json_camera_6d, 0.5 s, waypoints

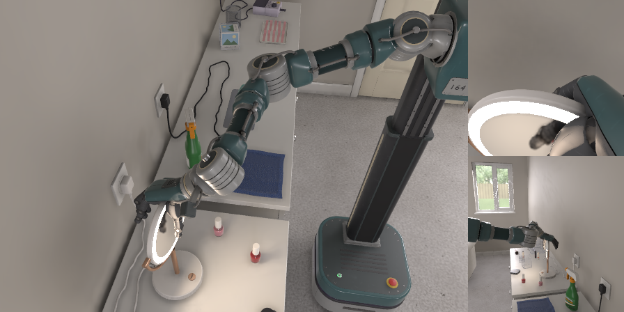R -171 151 829, -23 78 59, -92 -36 12, 78, tips 15 -5 124, 22 91 128, 3 85 126, -13 85 123, -30 88 110. Camera 932, 0 -70 -71
{"arm": {"position": [-0.171, 0.151, 0.829], "rotation": [-0.311, 0.516, -0.798, -0.923, -0.363, 0.124], "gripper": 0.078, "thumb": [0.015, -0.005, 0.124], "index": [0.022, 0.091, 0.128], "middle": [0.003, 0.085, 0.126], "ring": [-0.013, 0.085, 0.123], "little": [-0.030, 0.088, 0.110]}}

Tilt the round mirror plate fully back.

{"arm": {"position": [-0.171, 0.157, 0.837], "rotation": [-0.310, 0.518, -0.797, -0.924, -0.363, 0.124], "gripper": 0.055, "thumb": [0.015, -0.006, 0.124], "index": [0.022, 0.063, 0.129], "middle": [0.004, 0.065, 0.124], "ring": [-0.014, 0.061, 0.119], "little": [-0.030, 0.063, 0.112]}}
